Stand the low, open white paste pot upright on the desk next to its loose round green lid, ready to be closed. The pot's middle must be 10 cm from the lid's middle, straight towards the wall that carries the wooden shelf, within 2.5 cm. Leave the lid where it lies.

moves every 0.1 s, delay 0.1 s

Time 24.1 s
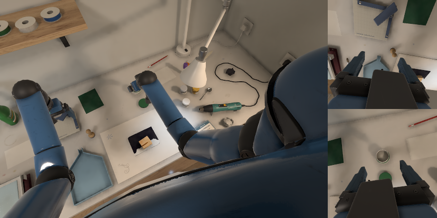C560 R464690396470582549585500552094e523645299 L385677337500600500588500547094e421634267

hold
hold
hold
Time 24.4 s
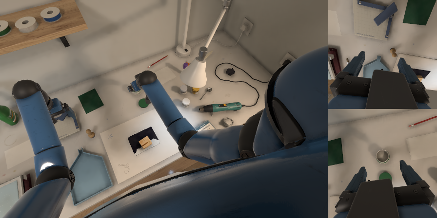C560 R464690396470582549585500552094e523645299 L385677337500600500588500547094e421634267

done
